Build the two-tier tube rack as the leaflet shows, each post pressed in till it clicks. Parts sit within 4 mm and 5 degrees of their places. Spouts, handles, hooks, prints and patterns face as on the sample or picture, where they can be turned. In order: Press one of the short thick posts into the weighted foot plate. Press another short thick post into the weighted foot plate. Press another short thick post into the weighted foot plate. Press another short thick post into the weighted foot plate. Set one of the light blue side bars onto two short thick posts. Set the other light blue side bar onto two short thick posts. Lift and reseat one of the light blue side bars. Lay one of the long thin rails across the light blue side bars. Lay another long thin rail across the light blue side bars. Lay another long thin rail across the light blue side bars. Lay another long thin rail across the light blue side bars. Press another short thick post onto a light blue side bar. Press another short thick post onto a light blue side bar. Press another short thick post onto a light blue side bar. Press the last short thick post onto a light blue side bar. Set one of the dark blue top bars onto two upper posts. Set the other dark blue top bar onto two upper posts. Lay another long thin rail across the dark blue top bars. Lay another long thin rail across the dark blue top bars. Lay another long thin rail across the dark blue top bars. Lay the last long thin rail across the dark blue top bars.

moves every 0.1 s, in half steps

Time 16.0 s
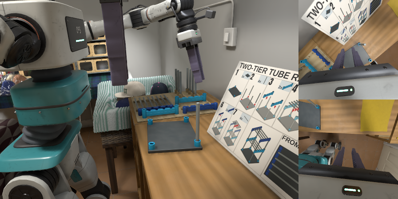C518 R486520334500600500506500400030e438487287 L543546432521597489459499409030e490487501

L520504603501476503500
L522504603502476501500
L522504603502476501500
L520502603502476501500
L520502603502476501500
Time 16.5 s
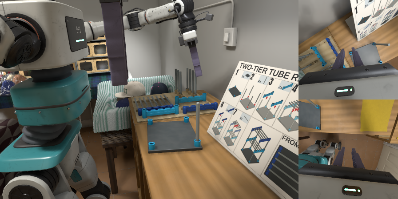C518 R486520334500600500506500400030e438487287 L549547460522597495481499402030e484489517

L520504603502476501500
L521504602502476501500
L521502602502478501500
L522502604501478498500
L520504603501476498500
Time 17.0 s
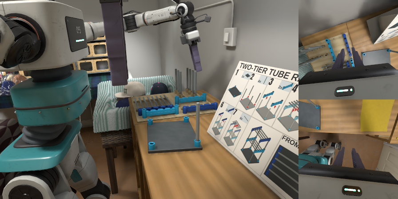C518 R486520334500600500506500400030e438487287 L554548489523597501503500400030e477490528

L521504602501476498500
L521502602503476499500
L522502604503476499500
L520504603501476498500
L521506602502476496500e490498510
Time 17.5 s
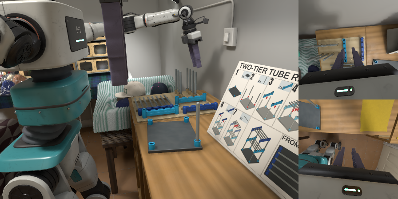C518 R486520334500600500506500400030e438487287 L559549514522597506523500403030e473492533

L522508600502478496500
L520514594502478496500
L517526584501480498500
L512532558501488498500
L507532529501494498500
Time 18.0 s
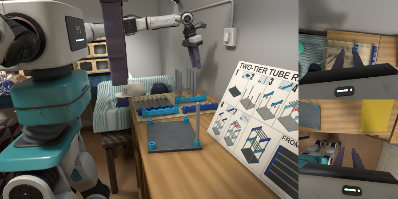C518 R486520334500600500506500400030e438487287 L564555538523597510541500409030e474494533

L503520511
hold
hold
hold
hold
L500516500
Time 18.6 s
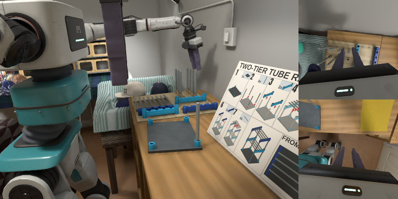C518 R486520334500600500506500400030e438487287 L565557539523597511541500409030e474495533

L499534497
L498550499
L500556500
L500548500
L500534500499500497500
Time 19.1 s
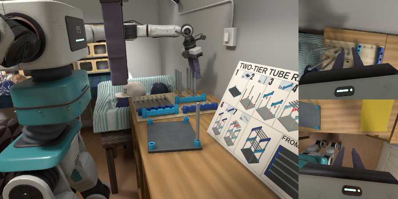C518 R486520334500600500506500400030e438487287 L564570539523597511541500409030e474500533

L500518500
L500506500500500500500
hold
L501498498500500500470
hold
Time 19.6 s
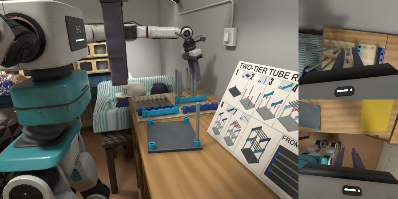C518 R486520334500600500506500400030e438487287 L564571539524597511541500409030e473501534

hold
hold
hold
hold
hold
hold
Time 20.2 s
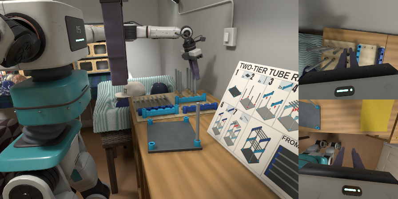C518 R486520334500600500506500400030e438487287 L564571539524596511541500409011e473501534

L500478500
L500450500
L498422499
L495408493500502500500
L479424462501510503500
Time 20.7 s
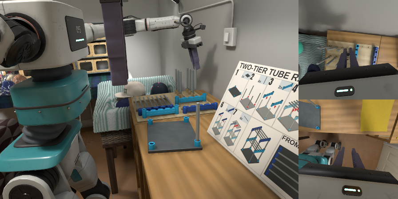C518 R486520334500600500506500400030e438487287 L564554537524596510540500408011e473495534

L463452426500520504500
L454478408500526504500
L451496401500528504500
L450508399499528506500
L448510398497528505500e492498507
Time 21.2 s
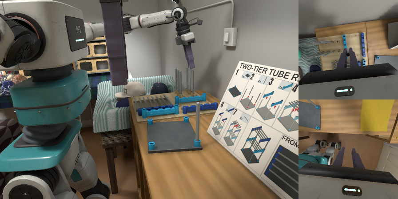C518 R486520334500600500506500400030e438487287 L551550511523597505516502401011e468492539

L448512398498530504500e496494503
L447510399498530504500
L450510399498528504500
L450510399498528504500
L450510399499530502500
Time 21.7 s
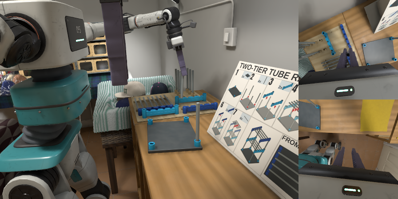C518 R486520334500600500506500400030e438487287 L537553484521598499489501401011e469492538

L449510400497530501500
L449510400497528501500
L449508400497528501500
L452508399497528501500e531494462
L452508399497528501500e531490458
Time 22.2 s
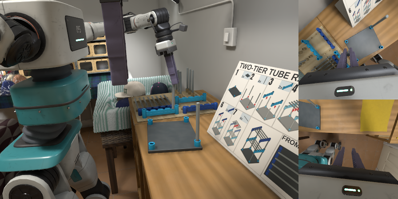C518 R486520334500600500506500400030e438487287 L524555459520598492465500406011e475492531

L449508400498528499500e533498454
L449508400498530499500e534502448
L449508400498530499500e535500444
L451510401498528499500e534500436
L452508399496528498500
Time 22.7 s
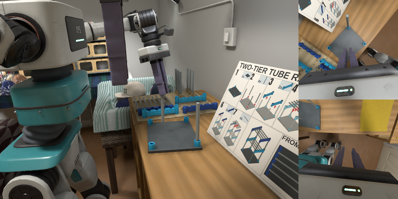C518 R486520334500600500506500400030e438487287 L509558429518597486439500421011e485491515

L451510401496528498500
L451512404497528496500
L457514411497524496500
L469520436496518498500
L480524465498510499500
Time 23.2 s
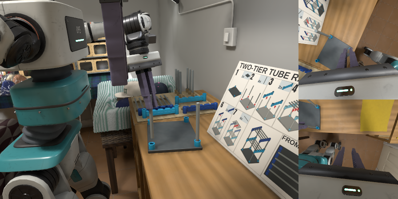C518 R486520334500600500506500400030e438487287 L498562407517597480423500436011e491493496

L493518487
L499506497
hold
hold
L500502500
L498504499497502501500
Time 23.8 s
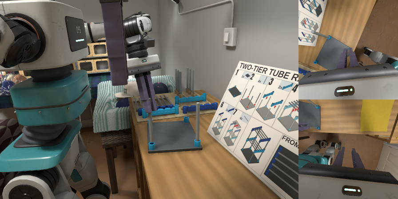C518 R486520334500600500506500400030e438487287 L497564406517597480423500436011e492494494

L498512499
L500518500
L500524500
L499528502
L499528502
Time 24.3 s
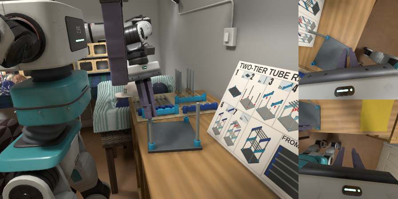C518 R486520334500600500506500400030e438487287 L497570406517596479423499437011e492497495

L500526500
L500524500
L499528502
hold
hold
L499520502
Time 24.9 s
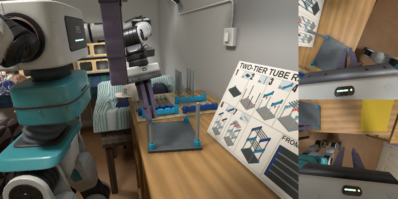C518 R486520334500600500506500400030e438487287 L497570406517596479423500437011e492498495

L499514502
L499508502
L499504502499498502515
L499502502
hold
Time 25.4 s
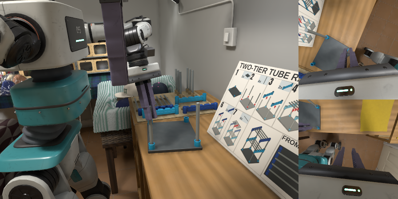C518 R486520334500600500506500400030e438487287 L497570406517596479423500436011e492498495

hold
hold
hold
hold
hold
L500480500500500500504
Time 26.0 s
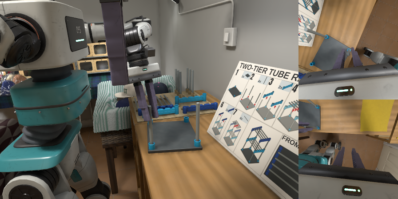C518 R486520334500600500506500400030e438487287 L497570406516596479423499436026e492498495

L500454500
L500428500
L500414504
L510418528501492503500
L519434558501482507500
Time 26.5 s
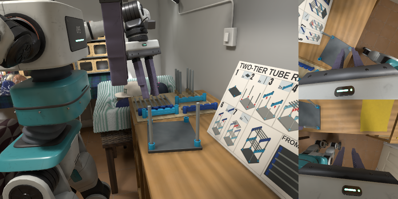C518 R486520334500600500506500400030e438487287 L499550410516597479426498433030e490489498

L527462582500474509500
L529486595500470509500
L531498600500470509500
L532502601502470510500e464502576
L532504601502468510500
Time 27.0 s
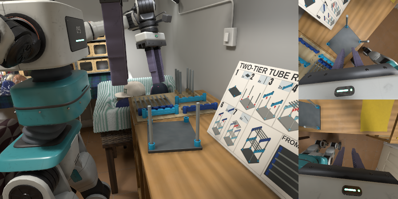C518 R486520334500600500506500400030e438487287 L507547437513598483448492415030e483488519

L533504599502468510500
L532504601502468508500
L532504601502468508500
L531504600502468508500
L531504600502468508500
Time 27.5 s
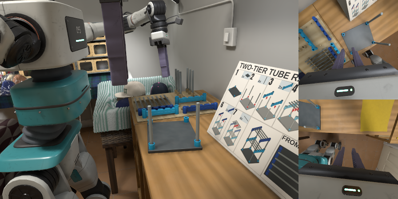C518 R486520334500600500506500400030e438487287 L516548464509599487477490403030e471491535

L533502599503468506500
L533502599503468506500e469500529
L532502601503468506500e471500525
L532502601503468506500e473498522
L532504601503468506500
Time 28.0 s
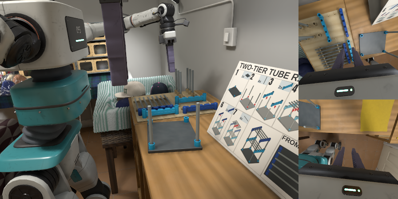C518 R486520334500600500506500400030e438487287 L525548492506599491508491401030e463492543

L533502599504468505500
L533502599504468505500
L532504601504468505500
L531504600504468505500
L531504600505468503500
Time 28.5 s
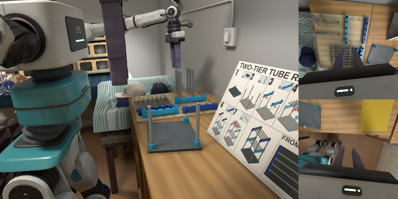C518 R486520334500600500506500400030e438487287 L533549520503600495538495408030e460493545

L533506599505468503500
L534508597505468503500
L530516593505470503500
L527526582505474503500
L520532556504482502500
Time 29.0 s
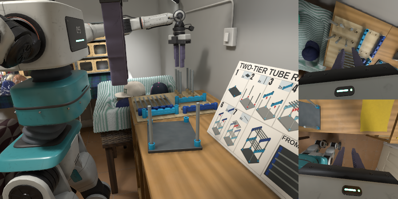C518 R486520334500600500506500400030e438487287 L541554544499600499562499421030e466494541

L512532529503490499500
L506520510
hold
hold
hold
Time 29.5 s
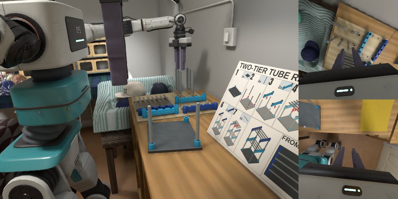C518 R486520334500600500506500400030e438487287 L542557546500600500564500423030e467496540

L502518501
L502536501
L500550500
L500554500
L500548500
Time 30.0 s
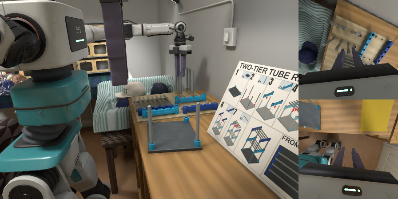C518 R486520334500600500506500400030e438487287 L542567546500600500564500423030e467500540

L500536500
L501520498
hold
hold
L500498500502500501470
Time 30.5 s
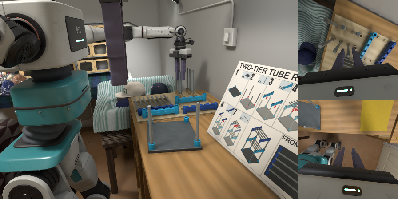C518 R486520334500600500506500400030e438487287 L542572546500600500564500423030e467502540

hold
L500500500500500500500
hold
hold
hold
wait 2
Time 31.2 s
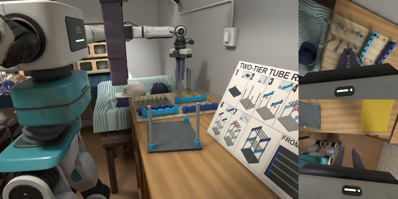C518 R486520334500600500506500400030e438487287 L542572546500600500564500423011e467502540

L500480500
L500456500
L500428500e504464497
L500414496
L498424465
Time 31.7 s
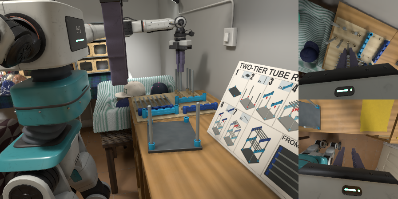C518 R486520334500600500506500400030e438487287 L542558546500600500564500423011e467495540

L495446434
L492474412
L492496400
L491510398
L493512399
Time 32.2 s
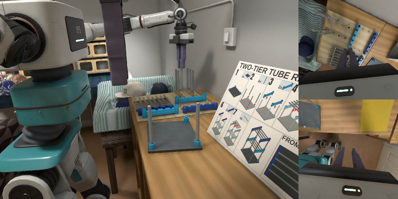C518 R486520334500600500506500400030e438487287 L540552523500600501564501423011e467493539

L493514399
L491514398e523498478
L491514398e526494473
L491512398
L493512399
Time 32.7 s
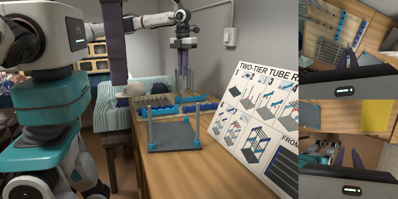C518 R486520334500600500506500400030e438487287 L538556495500600501564501423011e474493533

L493512399
L493514399
L493514399
L493516403
L493520415
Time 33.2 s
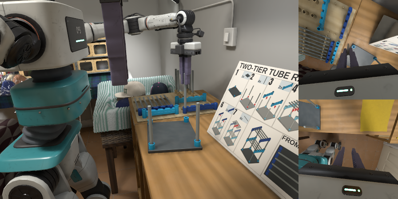C518 R486520334500600500506500400030e438487287 L536559467500600501564501423011e483494520

L495526441
L497526467
L499516486
hold
hold
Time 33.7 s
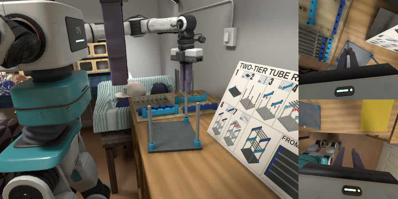C518 R486520334500600500506500400030e438487287 L535564458500600501564500423011e486496515

hold
L501504503
L501508503497500501500
L502514501
L500518500
L500522500
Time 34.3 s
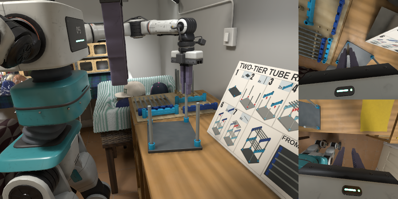C518 R486520334500600500506500400030e438487287 L535567459500600499564500423011e486498515

L500528500
L500530500
L500526500
L500526500
L502530501
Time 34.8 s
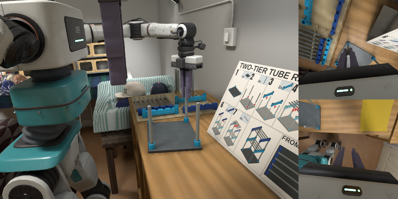C518 R485520334500600500506500400030e438487287 L535571458500600500564500423011e486500515

hold
hold
L499522502
L499514502
L500508500
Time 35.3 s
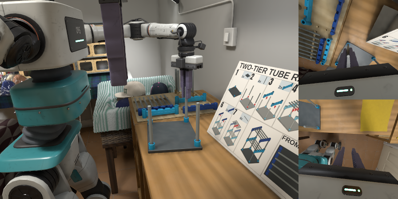C518 R486520334500600500506500400030e438487287 L535571458500600500564500423011e486500515

L500504500500500500515
L500502500
hold
hold
hold
hold
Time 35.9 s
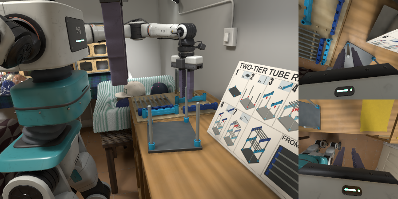C518 R486520334500600500506500400030e438487287 L535571458500600500564500423026e486500515

hold
hold
L500480500500500500504
L500454500
L500428500
L501414507
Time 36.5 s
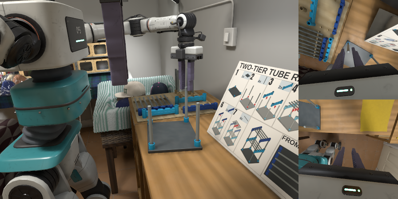C518 R486520334500600500506500400030e438487287 L535560459500600499564500423030e485496515

L502418530
L503434558
L505462584e471478546
L504484599
L504498604
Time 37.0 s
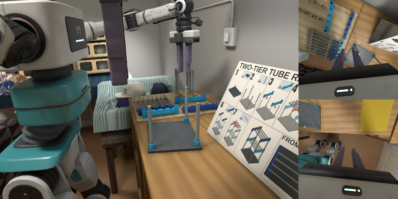C518 R486520334500600500506500400030e438487287 L536548479500600499564500423030e479489525

L505502605
L506504603
L506504603
L505504605
L505504605
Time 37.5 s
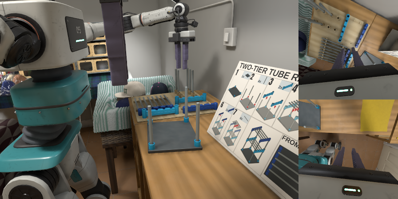C518 R486520334500600500506500400030e438487287 L538548507500600499564499423030e470491536

L504504604
L504504604
L505504605503500499500
L506504603
L505506602
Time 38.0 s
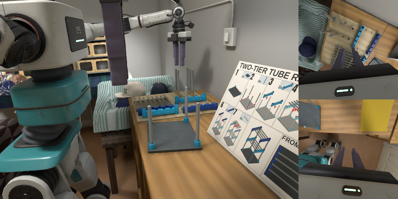C518 R486520334500600500506500400030e438487287 L539549536500600499564500423030e465493541

L505508602
L506518596
L507528585
L506532557
L503532529
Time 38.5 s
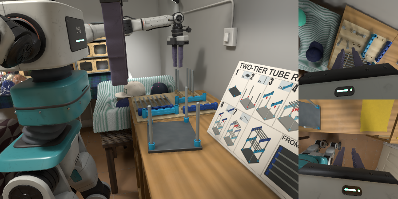C518 R486520334500600500506500400030e438487287 L540556557500600499564500423030e467495540

L502520510
hold
hold
hold
L502516501
L503534499
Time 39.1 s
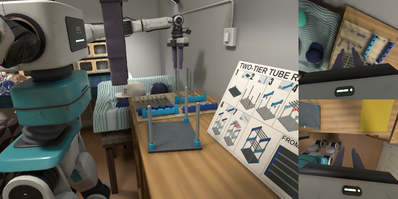C518 R486520334500600500506500400030e438487287 L540559558500600500564500423030e467496540

L501548498
L500554500
L500548500
L500534500
L501518498
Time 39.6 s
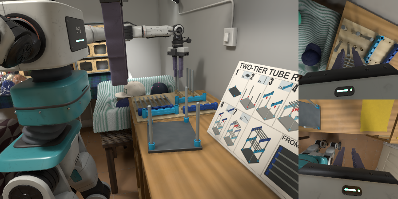C518 R486520334500600500506500400030e438487287 L540571558500600500564500423030e467502540

hold
L500500500
L499500502500500500470
hold
L500500500
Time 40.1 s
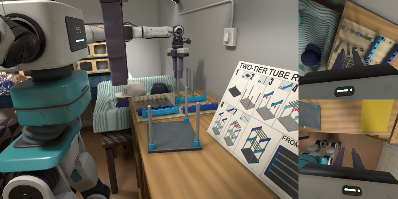C518 R486520334500600500506500400030e438487287 L540572558500600500564500423030e467502540

hold
hold
hold
hold
hold
L500476500
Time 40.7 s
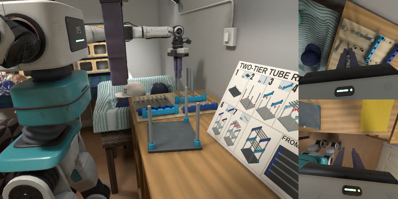C518 R486520334500600500506500400030e438487287 L540571558500600500564500423011e467502540

L498450499e497470501
L499422497
L496408491
L482424461500494500500
L466454428500488500500
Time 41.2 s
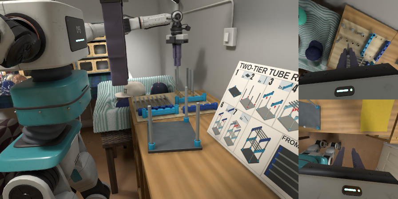C518 R486520334500600500506500400030e438487287 L538552552501600501566500425011e464493542

L456482409499486502500
L455500401497486501500
L454510399497484501500
L452512398497484501500
L452514398497484501500
